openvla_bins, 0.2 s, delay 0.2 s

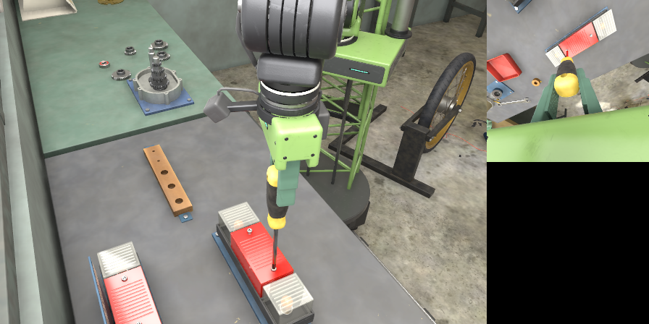R 50 41 556, 0 77 64, -15 -63 76, 30. Base. Camera 1566, 0 -77 -64

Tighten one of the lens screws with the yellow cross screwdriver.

128 129 127 128 175 166 52 128 128 128
